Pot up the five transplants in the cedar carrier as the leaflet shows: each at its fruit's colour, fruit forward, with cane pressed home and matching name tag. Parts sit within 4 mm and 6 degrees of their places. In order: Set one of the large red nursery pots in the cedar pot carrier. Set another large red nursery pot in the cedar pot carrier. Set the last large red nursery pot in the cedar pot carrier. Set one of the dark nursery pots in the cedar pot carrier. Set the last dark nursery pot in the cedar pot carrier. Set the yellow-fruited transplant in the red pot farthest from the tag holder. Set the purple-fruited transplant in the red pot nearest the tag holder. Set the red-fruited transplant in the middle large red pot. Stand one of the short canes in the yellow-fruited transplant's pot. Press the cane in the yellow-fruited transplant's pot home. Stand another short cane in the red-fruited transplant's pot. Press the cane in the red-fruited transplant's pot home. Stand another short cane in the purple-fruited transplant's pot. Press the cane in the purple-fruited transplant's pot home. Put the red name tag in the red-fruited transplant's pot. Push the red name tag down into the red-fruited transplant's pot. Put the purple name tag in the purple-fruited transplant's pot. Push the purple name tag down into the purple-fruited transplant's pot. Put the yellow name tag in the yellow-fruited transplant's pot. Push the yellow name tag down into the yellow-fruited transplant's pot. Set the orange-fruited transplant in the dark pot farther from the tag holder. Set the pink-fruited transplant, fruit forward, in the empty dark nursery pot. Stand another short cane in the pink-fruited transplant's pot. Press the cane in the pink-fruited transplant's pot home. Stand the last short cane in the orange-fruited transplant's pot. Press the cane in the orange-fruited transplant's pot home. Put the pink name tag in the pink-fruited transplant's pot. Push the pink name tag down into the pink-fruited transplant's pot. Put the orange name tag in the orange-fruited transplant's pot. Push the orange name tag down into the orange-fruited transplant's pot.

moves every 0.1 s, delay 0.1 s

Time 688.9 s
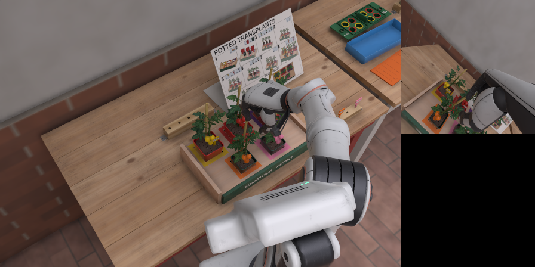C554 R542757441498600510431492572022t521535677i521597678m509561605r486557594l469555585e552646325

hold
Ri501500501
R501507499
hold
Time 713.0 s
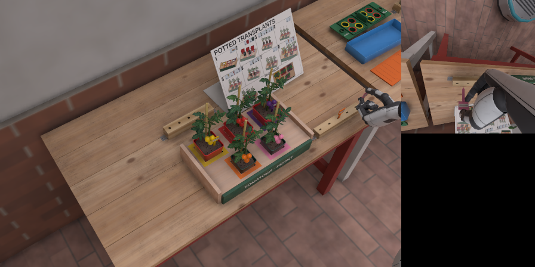C554 R658802507472519594461587470011t521542677i522586678m509562595r486559585l470558577e644711370

R469493465500499502500m500501499r499501499
R463496463500500502500t501506499i501494499m500501498l500500499
R460497462500500502500t501507499i501493498m500500497r500501498l500501498
R460497461500499502500i501492497m500500497r500501497l500501497
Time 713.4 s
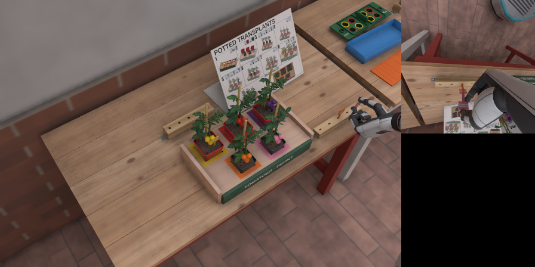C554 R647799492471518594459587471011t521542677i522586678m509563595r486559585l470558577e639692364

R460498461500499502500m500501497r500501497
R460498462500500502500t500508498i500494498m500501497r500501497l500501498
R461497462500499502500
R460496463500499502500
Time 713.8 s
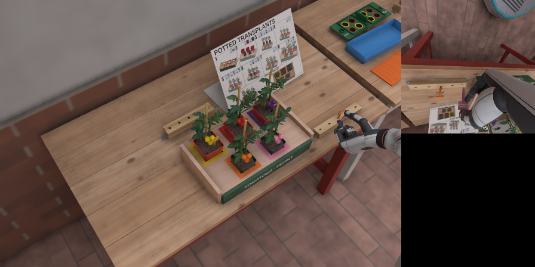C554 R628798473472517595457586472011t521542677i522585677m510564591r486560581l469559574e631678357

R458496466500499502500
R455496470500499503500
R452495475501500503500
R451493480
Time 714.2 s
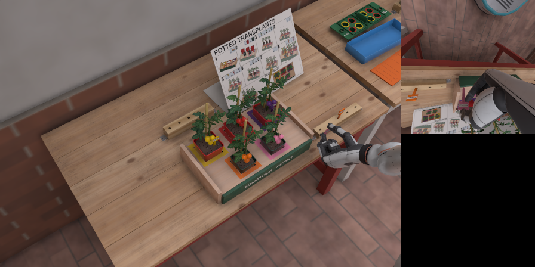C554 R609796458472516595454584472011t521543677i522586678m510564590r486560580l469560573e623669350

R451493485501499502500t501507498i501495499
R456493490i501494499
R465494494500499502500
R477495497i501492498r499501499l501500499
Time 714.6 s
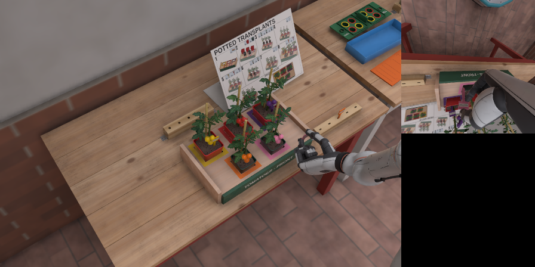C554 R589793451472514595452584474010t521543676i522587678m510564590r486560580l469560573e613664347

R490497498t501505499i501493498
Rt501504499i501495498l501500500
Rm500500501r500500501l501499501
Rt500503499i500496499m500499503r500499503l501499503
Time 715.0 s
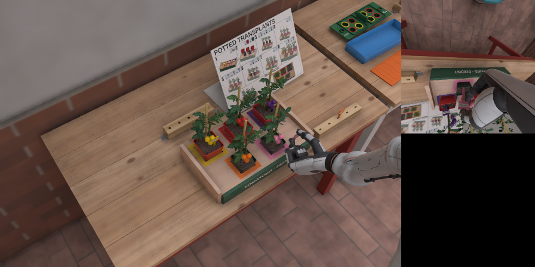C554 R583792450472514595451583473011t521543676i522586678m510564590r485561580l469560572e610663346

Rm500499504r500498504l501498504
Rm499499504r500499503
Rm499500503r500499502l501499502
hold
